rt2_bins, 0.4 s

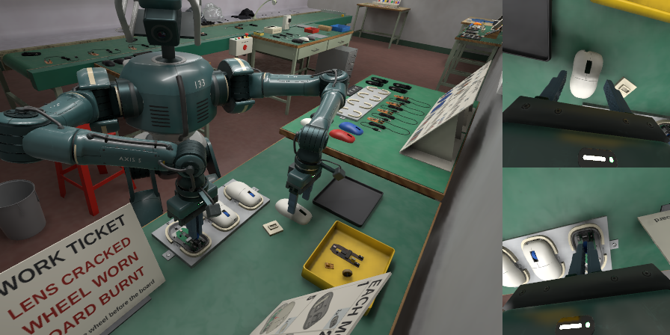R 451 -73 62, 0 0 -100, 41 -91 0, 6. L 452 234 48, 0 0 -100, 40 -92 0, 70. Base. Camera 931 -212 601, -71 41 -57, 46 89 7

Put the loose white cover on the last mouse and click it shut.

0 128 129 116 128 128 128 241 128 128 128 128 128 128 93 128 128 128
